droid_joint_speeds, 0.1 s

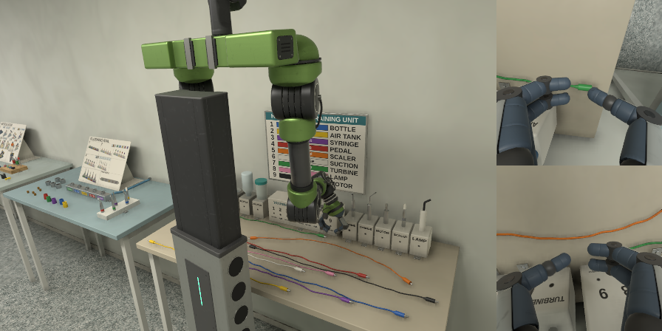R joints -24 4 84 -35 -97 -77, 461 -108 62, -1 7 -100, -17 98 7, 21, tips 0 -20 130, 12 19 130, -12 19 130. L joints 55 12 74 -28 -62 -127, 332 645 63, 1 -6 -100, -17 98 -6, 22, tips 0 20 130, 12 -19 131, -12 -19 131. Torso joints 828. Base. Camera -709 -805 866, 67 67 -33, 69 -72 -8

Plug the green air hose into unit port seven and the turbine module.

[0.02, -0.02, 0.03, 0.01, 0.01, -0.02, 0.83, 0.000, 0.000, 0.000, 0.000, 0.000, 0.000, 0.000, 0.000, 0.000, -0.01, -0.04, 0.08, 0.00, -0.03, -0.01, 0.83, 0.000, 0.000, 0.000, 0.000, 0.000, 0.000, 0.000, 0.000, 0.000, 0.000, 0.000, 0.000, 0.00]
